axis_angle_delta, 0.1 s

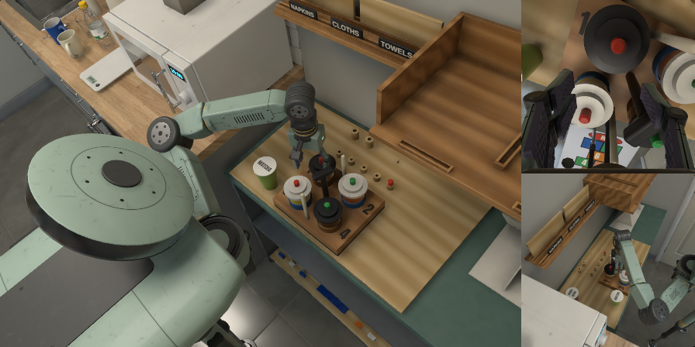R 588 76 185, 0 0 -100, 41 -91 0, 70. Base. Camera 153 -484 1128, 27 55 -79, 72 -66 -21

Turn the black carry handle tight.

position: -0.2 -2.9 0.0; rotation: 0.01 -0.96 0.26 0.3; gripper: 7.0
base: 0.0 0.0 0.0
